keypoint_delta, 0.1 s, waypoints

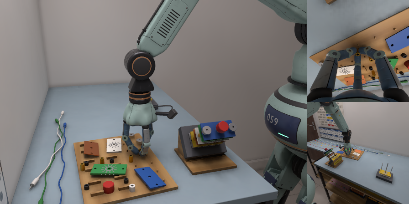R -36 377 695, 0 100 0, -58 0 -81, 7, tips 0 -12 146, 10 5 146, -11 5 147. Base. Camera 405, 0 32 95, 100 0 0

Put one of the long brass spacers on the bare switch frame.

R500500500495499494504499506t500504498i494498497m506497497 B500500500
